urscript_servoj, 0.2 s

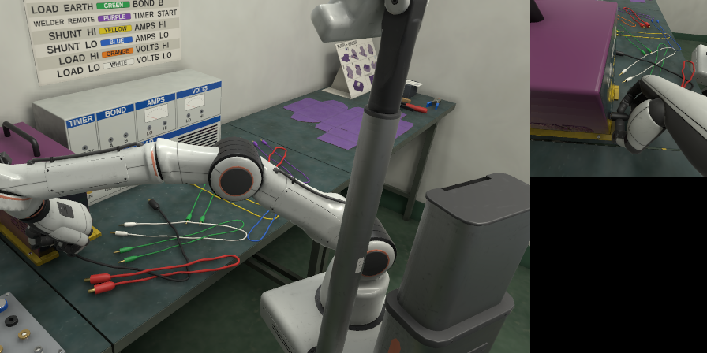R joints -70 50 50 -66 111 129, 446 611 45, 40 28 -87, 15 -96 -24, 3, tips 19 49 153, 26 83 156, 9 64 89, -14 62 79, -31 59 72. Torso joints 370. Base. Camera -485 591 717, 75 -44 -49, -47 -88 8
servoj([-1.2164, 0.8786, 0.8810, -1.1593, 1.9446, 2.2468])
rq_move(249)
set_thumb([0.019, 0.049, 0.153])
set_index([0.026, 0.083, 0.156])
set_middle([0.009, 0.064, 0.089])
set_ring([-0.014, 0.062, 0.079])
set_little([-0.031, 0.059, 0.072])
set_torso([0.370])
set_base([0.000, 0.000, 0.0000])

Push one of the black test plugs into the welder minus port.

servoj([-1.2086, 0.9102, 0.8286, -1.1783, 1.9716, 2.2122])
rq_move(255)
set_thumb([0.027, 0.072, 0.142])
set_index([0.031, 0.058, 0.142])
